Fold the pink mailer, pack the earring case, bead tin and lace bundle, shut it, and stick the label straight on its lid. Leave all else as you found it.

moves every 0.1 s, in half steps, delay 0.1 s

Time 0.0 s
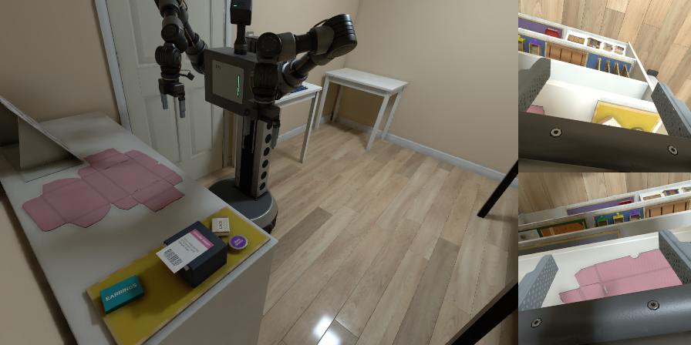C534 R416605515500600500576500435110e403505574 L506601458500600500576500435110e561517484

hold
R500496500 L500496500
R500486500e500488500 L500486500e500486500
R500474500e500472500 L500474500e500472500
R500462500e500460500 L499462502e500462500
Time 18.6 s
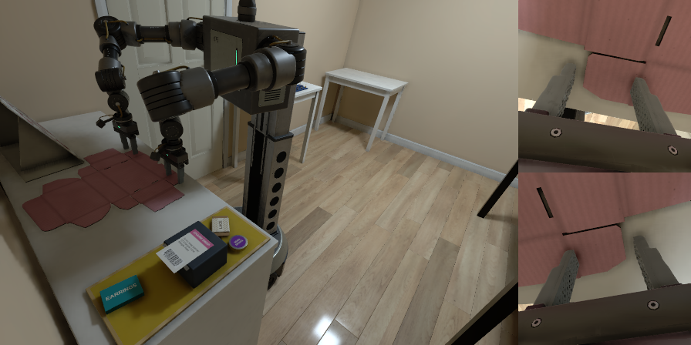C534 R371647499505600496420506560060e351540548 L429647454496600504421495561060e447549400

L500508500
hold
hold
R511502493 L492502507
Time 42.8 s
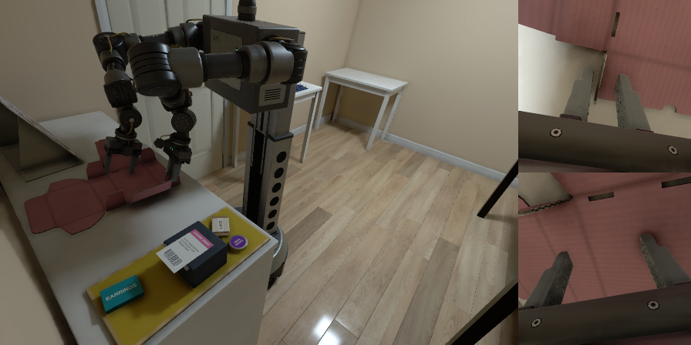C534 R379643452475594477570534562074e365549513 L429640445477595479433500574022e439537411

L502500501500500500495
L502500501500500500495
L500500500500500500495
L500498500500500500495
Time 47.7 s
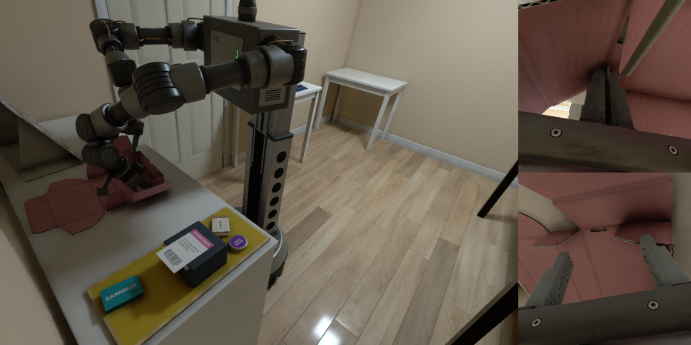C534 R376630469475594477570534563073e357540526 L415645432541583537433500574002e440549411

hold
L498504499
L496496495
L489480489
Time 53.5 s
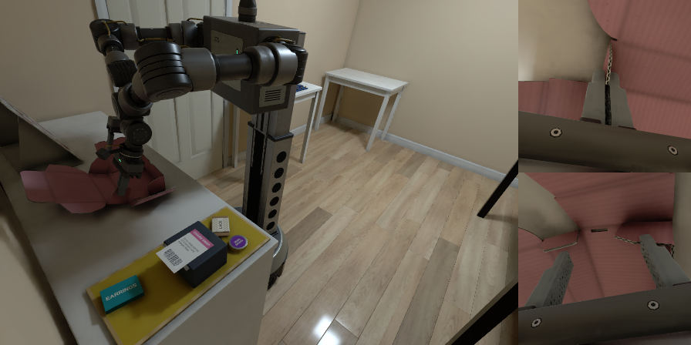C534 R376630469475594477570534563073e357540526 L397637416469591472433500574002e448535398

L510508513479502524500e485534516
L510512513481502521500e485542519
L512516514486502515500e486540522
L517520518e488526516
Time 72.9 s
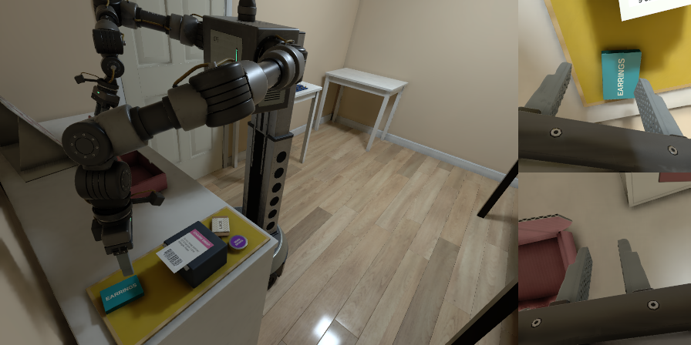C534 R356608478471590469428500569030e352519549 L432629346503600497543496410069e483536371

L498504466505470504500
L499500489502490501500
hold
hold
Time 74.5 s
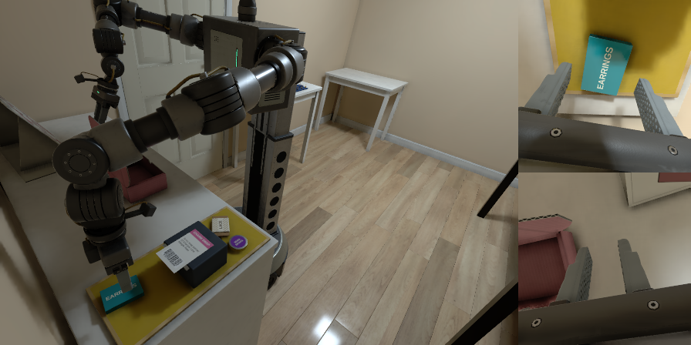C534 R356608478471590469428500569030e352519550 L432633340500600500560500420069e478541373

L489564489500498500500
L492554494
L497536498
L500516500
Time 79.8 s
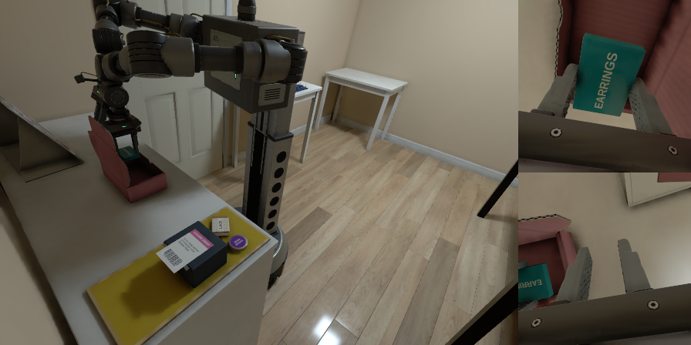C534 R356608478471590469428500569030e352519549 L387626459501600500430500428054e432533425

hold
hold
hold
L498524496
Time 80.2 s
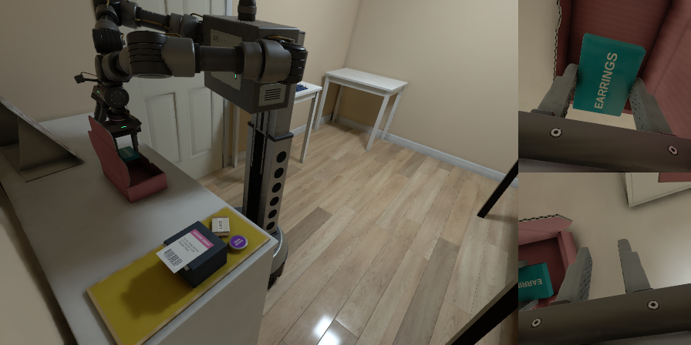C534 R356608478471590469428500569030e352519549 L387626458500600500431500428054e432533425

L498552493
L499580494
L500592497
L498580496
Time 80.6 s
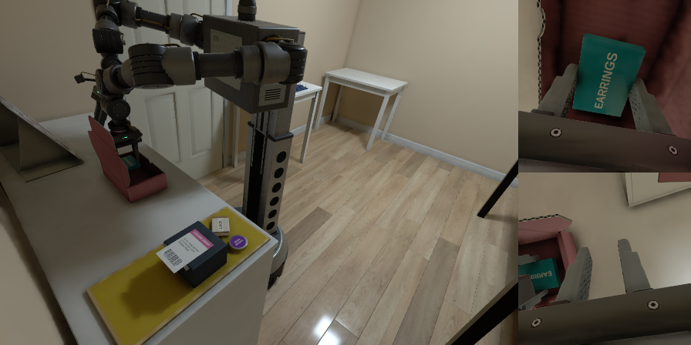C534 R356608478471590469428500569030e352518549 L387638457500600500431500428054e432540426

L494552495
L495524496
hold
hold
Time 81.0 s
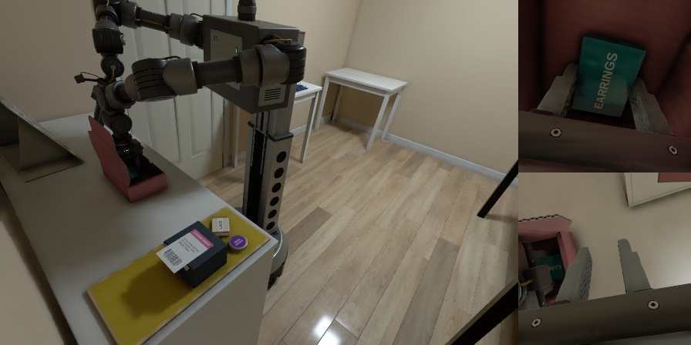C534 R356608478471590469428500569030e352518549 L386648457500600500431500428055e432549429

hold
L500502500500500500512
hold
hold
L500498500
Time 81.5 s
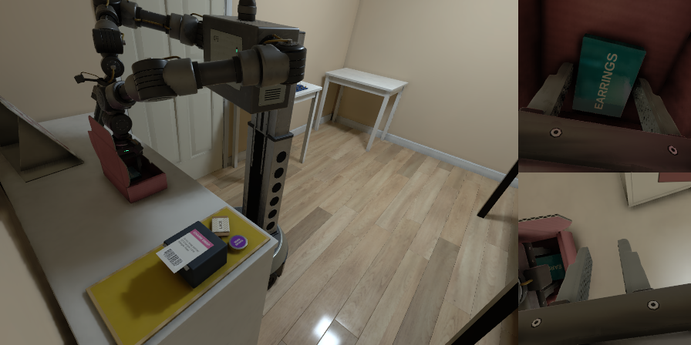C534 R356608478471590469428500569030e352519549 L386648457500600500431500428066e432549429

L502472501
L504442501e501452483
L507412501e503430477
L518400496
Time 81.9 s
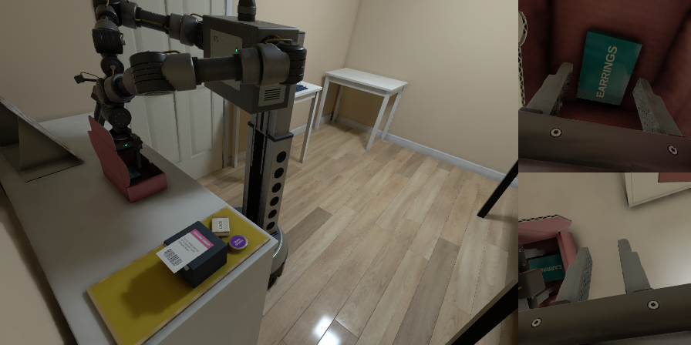C534 R356608478471590469428500569030e352519549 L387640457500600500430500428066e432544428

L548426474
L582464447
L598488432
L601494429503498500500e563484399
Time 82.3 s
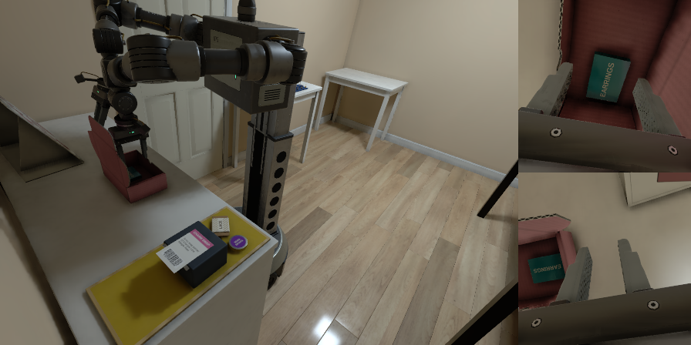C534 R356608478471590469428500569030e352519550 L398627450500600499431499428066e437533414

L602496430501490498500e567490407
L604496434501482498500e572496414
L602498437500476500500e576500418
L601498434500474500500e582498424
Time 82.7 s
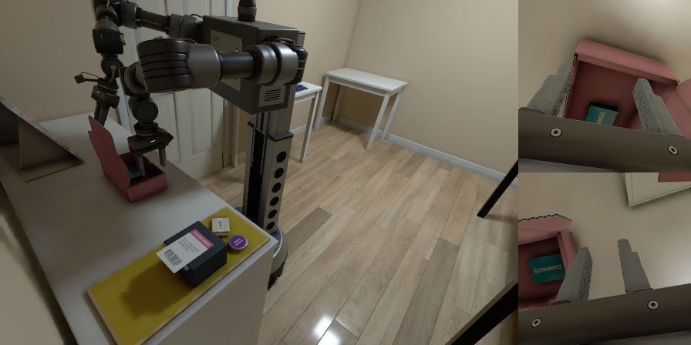C534 R356608478471590469428500569030e352519550 L422626434499600500439500421066e455531390

L603500433500474497500
L603498433500476497500
L601498434501476498500
L601498434500474500500
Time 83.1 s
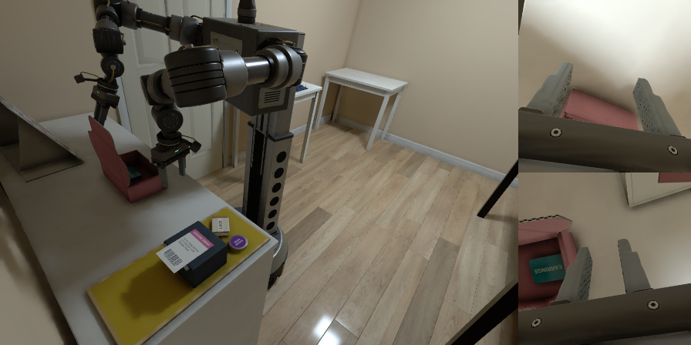C534 R356608478471590469428500569030e353519550 L441626422500600500453500412066e470531378

L601500431500474500500e616494448
L599502430498476499500e621494455
L597502431500476497500
L598504432501476498500
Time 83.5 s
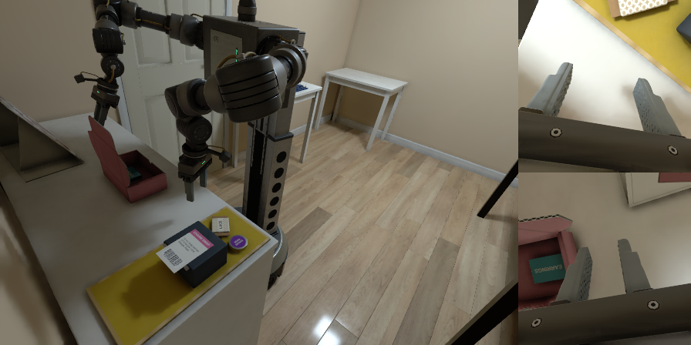C534 R356608478471590469428500569030e352518550 L463626407500600500470500405066e495530367

L596506428500482500500
L596508425500488500500
L593510423498494499500
L587512426
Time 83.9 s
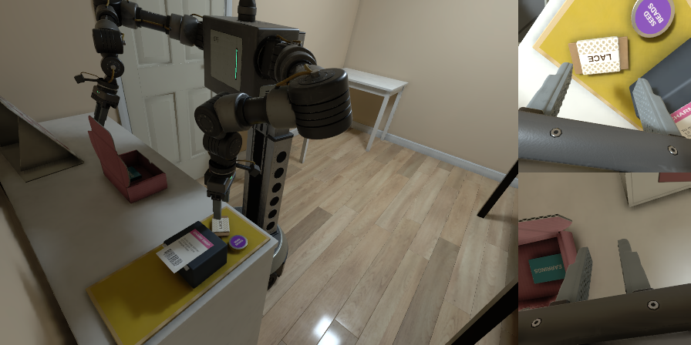C534 R356608478471590469428500569030e352519550 L485627390500600500482500402066e534534364

L571512438
L552510452
L526504472
hold
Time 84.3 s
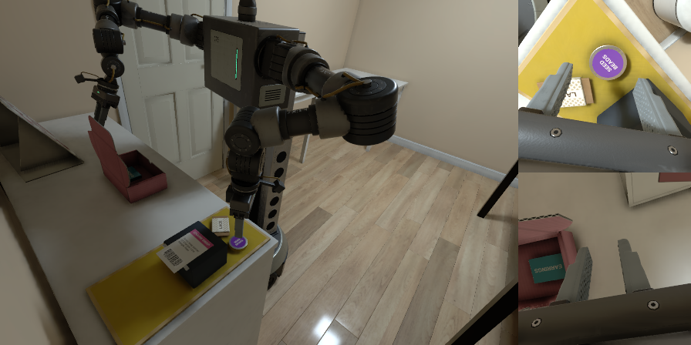C534 R356608478471590469428500569030e352519550 L497629380500600500482500402066e551536367

hold
L499500502
L499502502
L494518501e486500495
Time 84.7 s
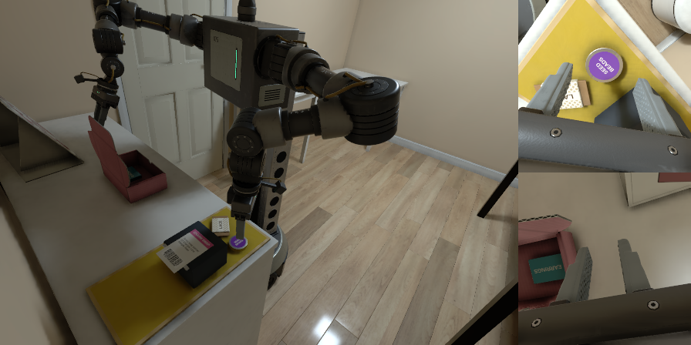C534 R356608478471590469428500569030e352519550 L497629380500600500482500402066e551536367

L490536500e476504492
L484554501e467514490
L483564502e465524490
L489558501e471520492
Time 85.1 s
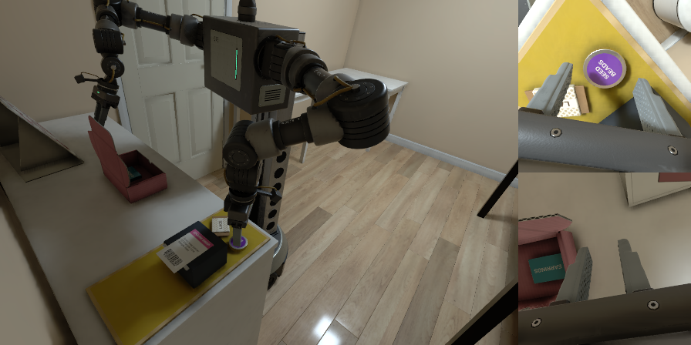C534 R356608478471590469428500569030e352519550 L494638380500600500482500402066e546537366

L497544500
L502524501
L502508501
hold
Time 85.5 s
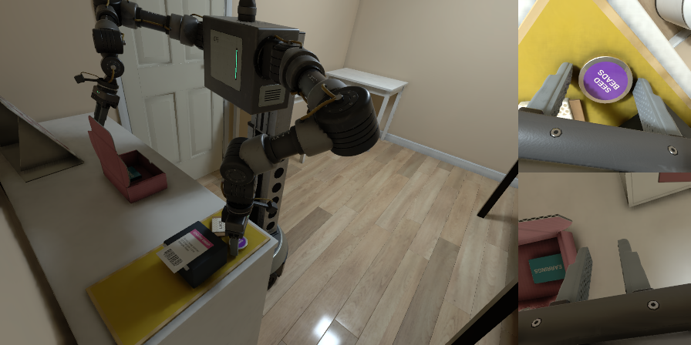C534 R356608478471590469428500569030e352519550 L494646380500600500482500402066e541541365

hold
L500500500500500500497
L500502500
hold
L500500500500500500497
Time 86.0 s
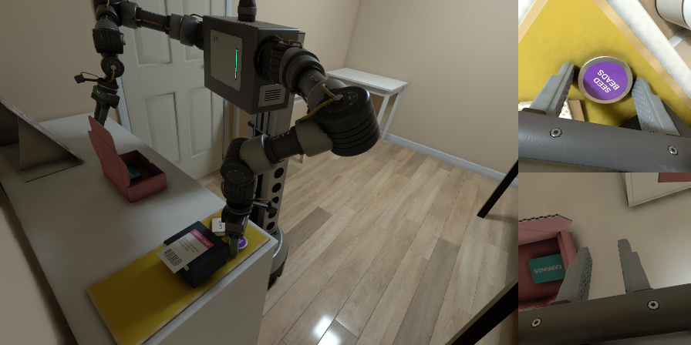C534 R356608478471590469428500569030e352519550 L494646380500600500482500402063e541541365

hold
L502500501500500500497
hold
L500500500500500500497
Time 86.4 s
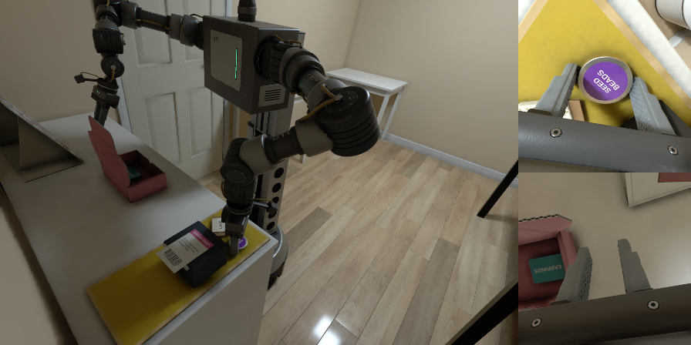C534 R356608478471590469428500569030e352519550 L494646380500600500482500402057e541541365

L500496500
L499492502500500500497
L499484502
L500472500500500500497
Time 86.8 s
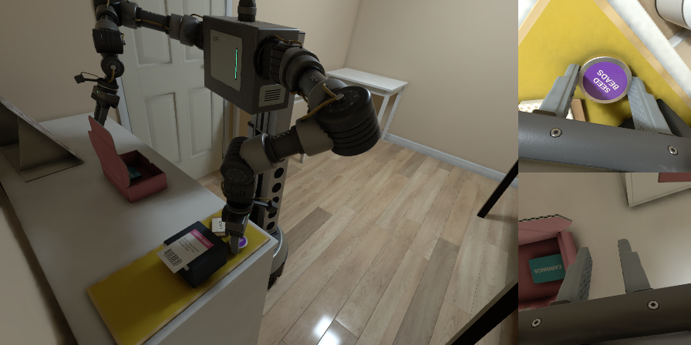C534 R356608478471590469428500569030e352519550 L494645380500600500482500402053e541541365

L500456500
L500448500
L500464500
hold
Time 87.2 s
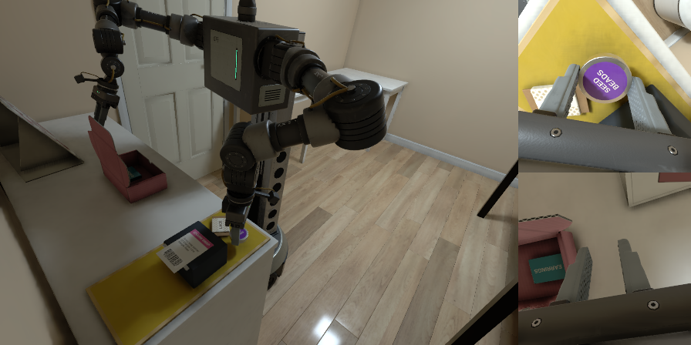C534 R356608478471590469428500569030e352519550 L494636380500600500482500402052e544538366

hold
hold
L483496519
L464490540
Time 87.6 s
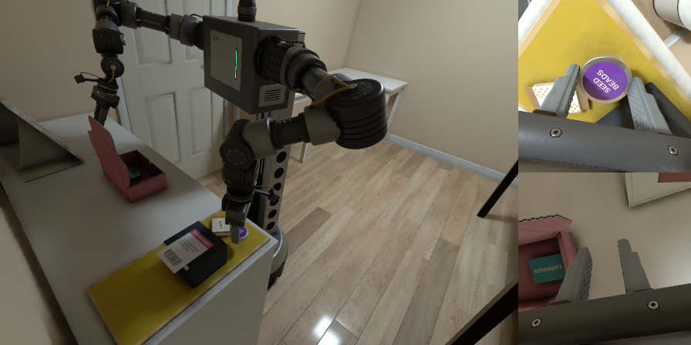C534 R356608478471590469428500569030e352519550 L493636380500600500482500402052e545537366

L442486562
Re500500500 L427486572e389490487
L416484576500508500500e366488493
Re500500500 L411484573500516500500e364488503
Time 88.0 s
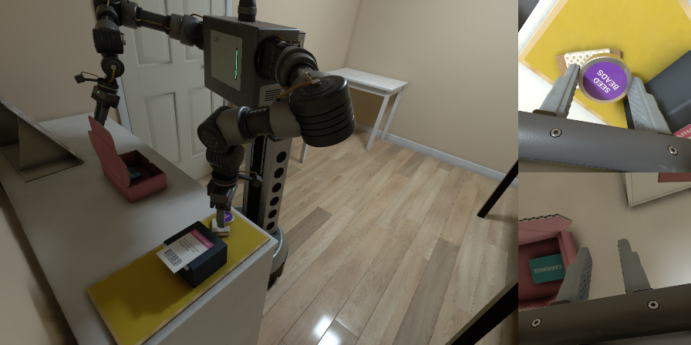C534 R356608478471590469428500569030e352518549 L478633395500600499480500402052e520536363

L411486570502524501500e362490515
L407484567502528501500
L404482565500530500500
L404484562500530500500
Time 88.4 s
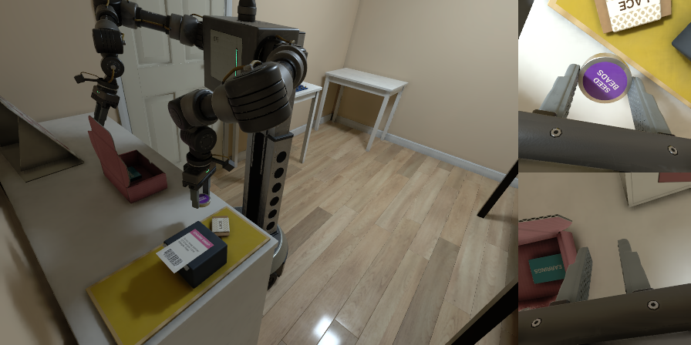C534 R356608478471590469428500569030e352519549 L458629409500600500461500408052e492533367

L402484561500530500500
L404486559502528501500e398488553
L401486560502528501500e403482557
L401488560500528500500
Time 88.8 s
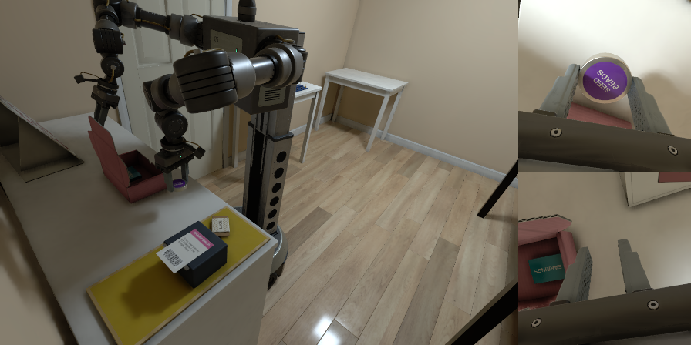C534 R356608478471590469428500569030e352519549 L440627420500600500445500417052e475532375

L402490558500526500500
L401492560500522500500
L402494558500512503500
L406500556
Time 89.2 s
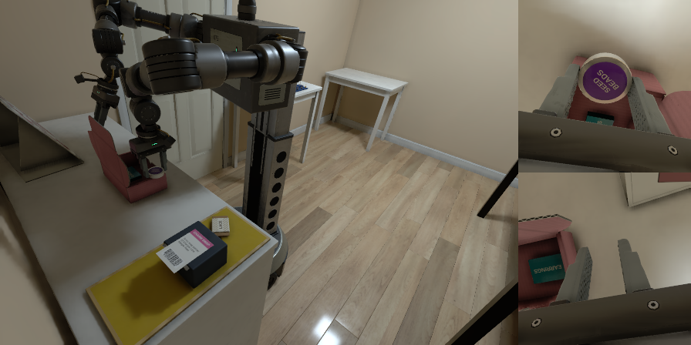C534 R356608478471590469428500569030e352518549 L419625433501600500431501428052e456530389

L423504544
L442504533500500500500
L468502516
L489500504
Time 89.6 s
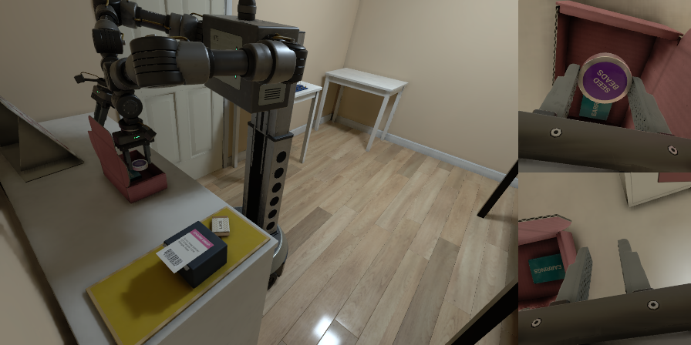C534 R356608478471590469428500569030e352518549 L403626442501600500431501428052e443532404

hold
hold
hold
L500500500
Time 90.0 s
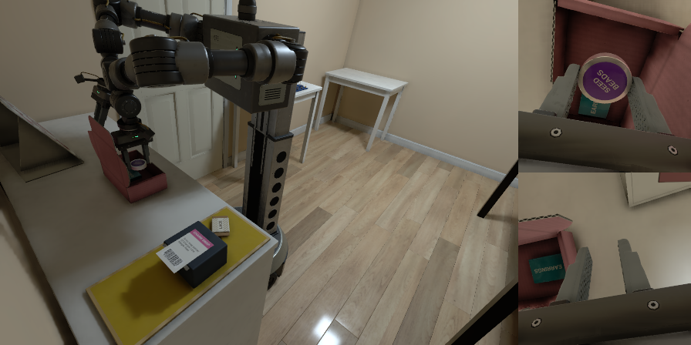C534 R356608478471590469428500569030e352518549 L403626442500600500431500428052e443532404

L500514500
L500538500e495520504
L502566501e490540510
L503588500
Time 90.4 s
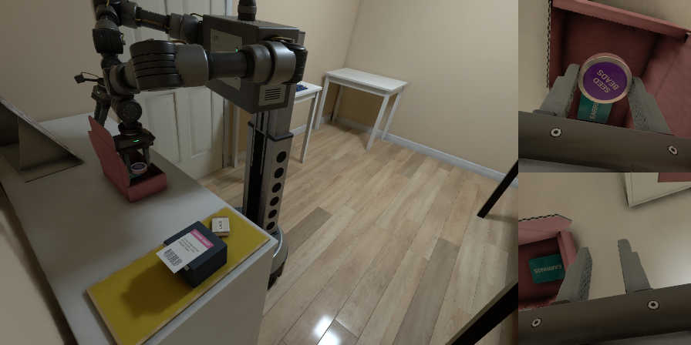C534 R356608478471590469428500569030e352519549 L403631442500600500431500428052e443534404

L500586497
L495566494
L494538495
hold
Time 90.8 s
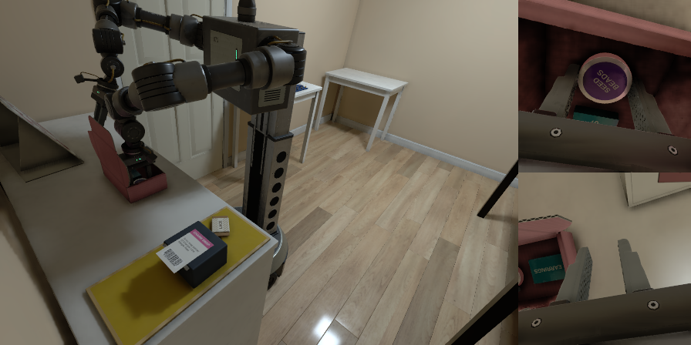C534 R356608478471590469428500569030e352519550 L403647441501600500431501428052e442546406

hold
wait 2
L500502500500500500513
hold
L500504500
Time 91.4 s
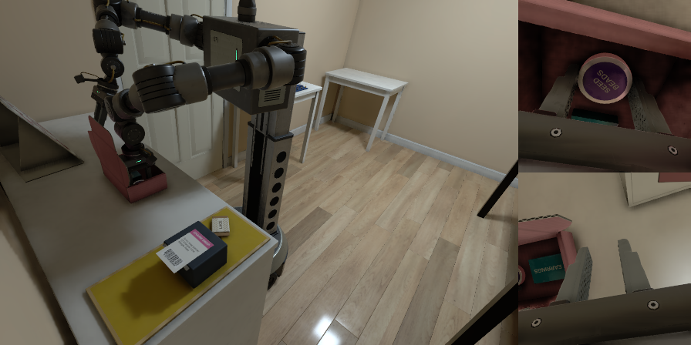C534 R356608478471590469428500569030e352519550 L402648441500600500431500428052e442547407

L500498500
L502470501
L504438501
L511408499e507430481
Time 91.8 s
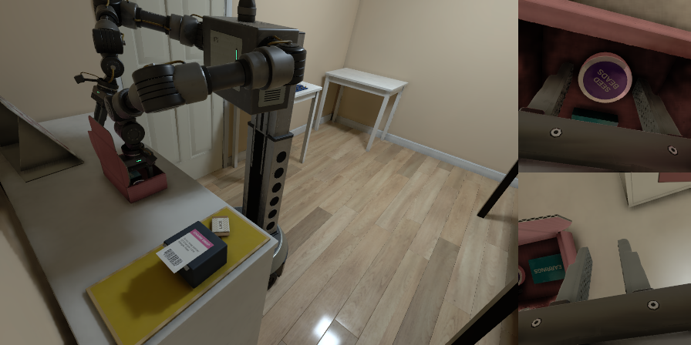C534 R356608478471590469428500569030e352519550 L402646441500600500431500428065e442546406

L526398492
L559426470
L590466446500502500500
L605490432500516500500
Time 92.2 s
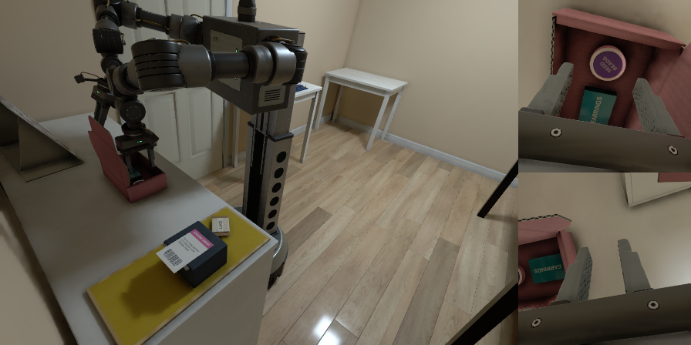C534 R356608479471590469428500569030e352519550 L409628439500600500431500428065e447533399

L609498430501530498500e582486424
L610500433501538498500e589488427
L610502436500542500500e595492432
L609504435498544499500e601498434
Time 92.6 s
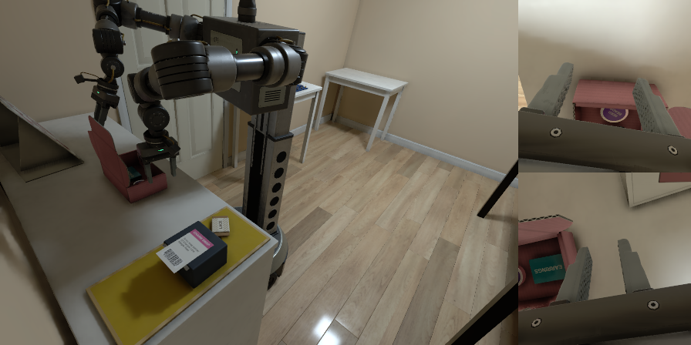C534 R356608478471590469428500569030e352519550 L431626424500600500419500442065e465530382

L608506429500544497500e611502439
L606510428501542498500e620506446
L606512428500540500500e629508453
L603508428500530500500e634506464
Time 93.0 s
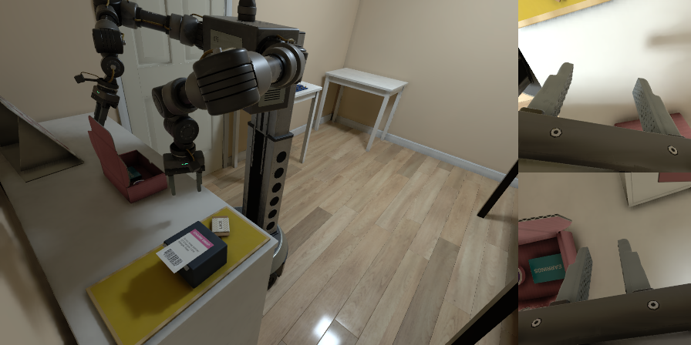C534 R356608478471590469428500569030e352519550 L454628410500600500405500470065e488530369

L601506431498518499500e638504472
L587504443498508499500
L563502458
L534502476
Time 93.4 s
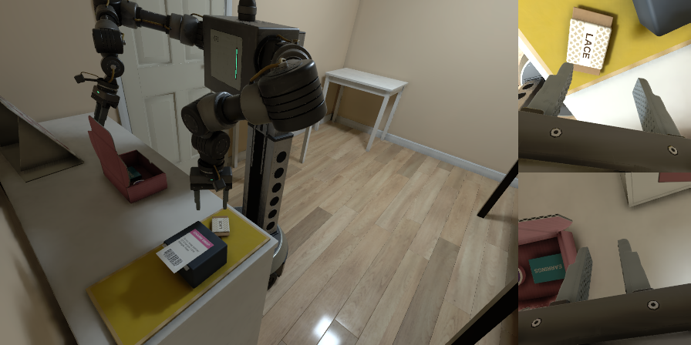C534 R356608478471590469428500569030e352519549 L475629396500600500401500485065e516531363

L512500491
hold
hold
L498518506
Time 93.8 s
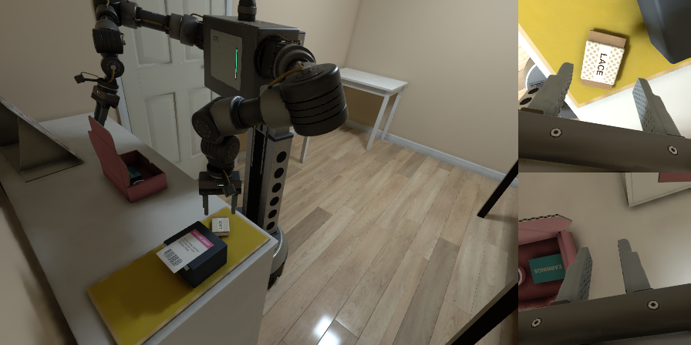C534 R356608478471590469428500569030e352519550 L479629393500600500401500485065e523532363

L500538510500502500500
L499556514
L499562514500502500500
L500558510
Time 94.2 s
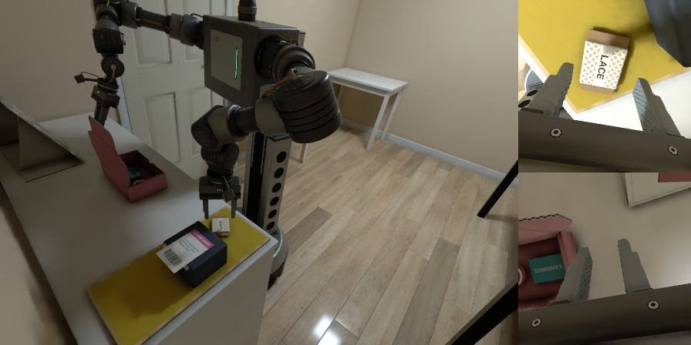C534 R356608478471590469428500569030e352519549 L479636395500600500401500486065e520536363

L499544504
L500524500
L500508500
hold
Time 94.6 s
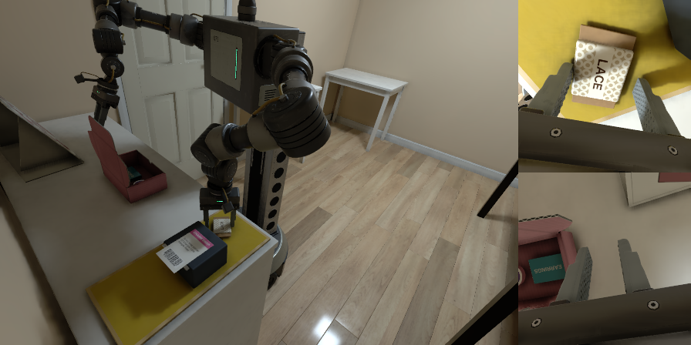C534 R356608478471590469428500569030e352519549 L479646396501600500401500487065e517543363

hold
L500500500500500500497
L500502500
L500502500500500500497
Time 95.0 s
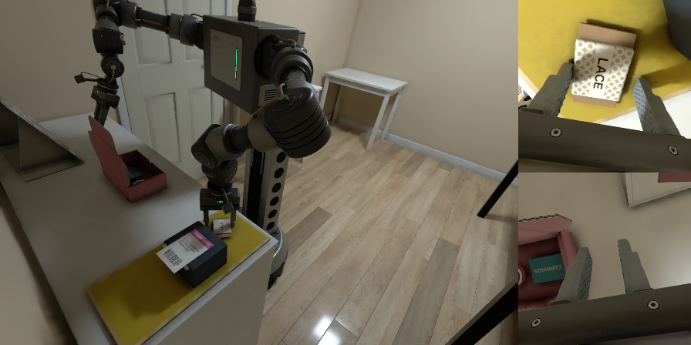C534 R356608478471590469428500569030e352519549 L479646396500600500401500487063e518543363

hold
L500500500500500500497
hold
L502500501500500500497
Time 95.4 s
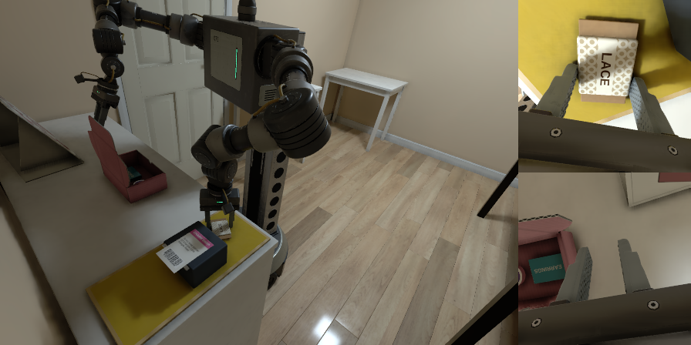C534 R356608478471590469428500569030e352519549 L479646396500600500401500487057e518543363

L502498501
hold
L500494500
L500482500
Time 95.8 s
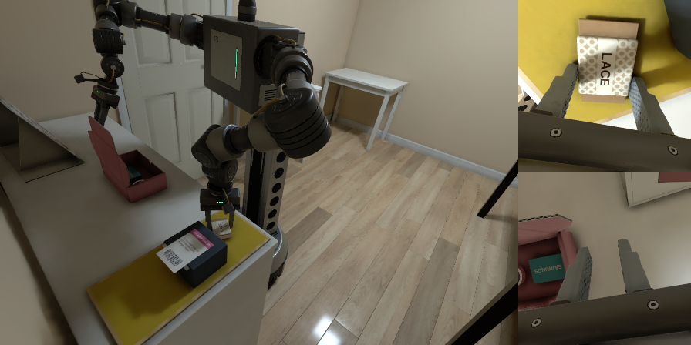C534 R356608478471590469428500569030e352519549 L479646396500600500401500487056e518543363

L499470502
L499456502
L500448500
L500464500
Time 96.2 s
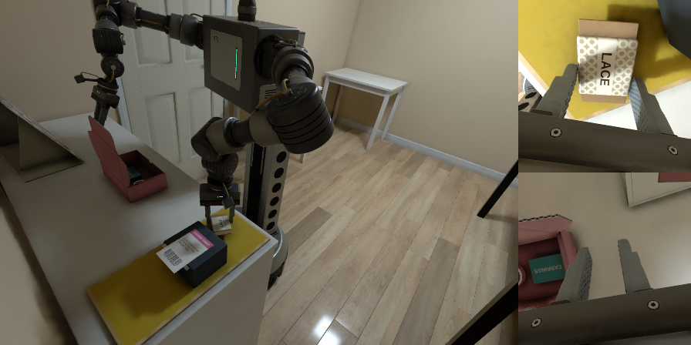C534 R356608478471590469428500569030e352519549 L479640396500600500401500487056e519540363

hold
L500500500
hold
L498498503
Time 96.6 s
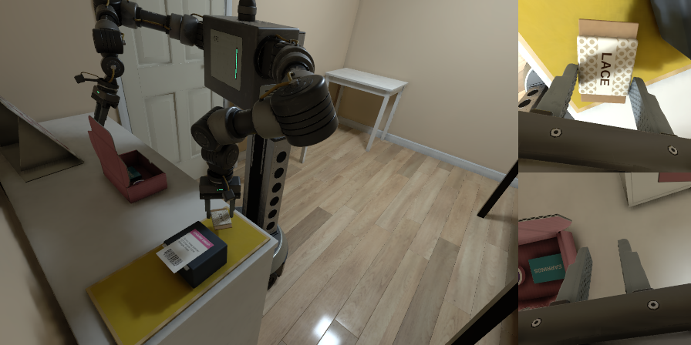C534 R356608478471590469428500569030e352519549 L479636396500600500401500487056e520537363

L482494517500496500500
L463488535500492500500
L438482554500486500500
Re501500498 L419476566500482500500e377482521
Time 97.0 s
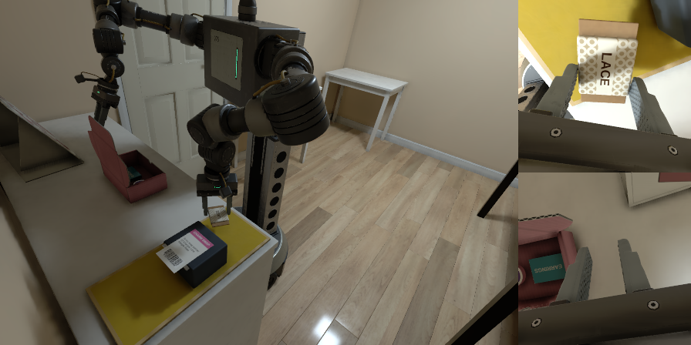C534 R356608478471590469428500569030e352519549 L475635400500600500401500484056e514537363

Re501500498 L411474570500480500500e367478531
L406474569500480500500e371480542
L407478567500480500500e383482546
L407480565502480501500e397482552
